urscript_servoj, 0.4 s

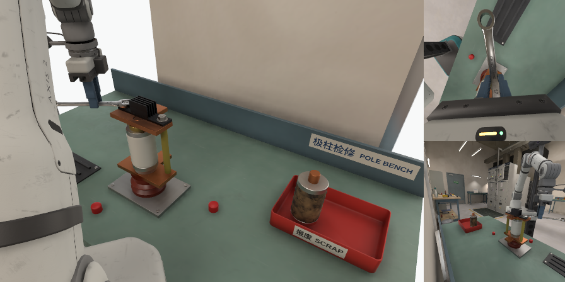R joints -88 35 86 0 61 -76, 80 592 262, 0 -2 -100, 28 96 -2, 18. Torso joints 526. Base. Camera 162 -135 594, 25 79 -56, 95 -30 0
servoj([-1.5357, 0.6144, 1.4931, 0.0004, 1.0573, -1.3205])
rq_move(213)
set_torso([0.526])
set_base([0.000, 0.000, 0.0000])

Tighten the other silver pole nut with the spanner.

servoj([-1.5145, 0.6720, 1.3908, 0.0016, 1.0858, -1.0065])
rq_move(255)
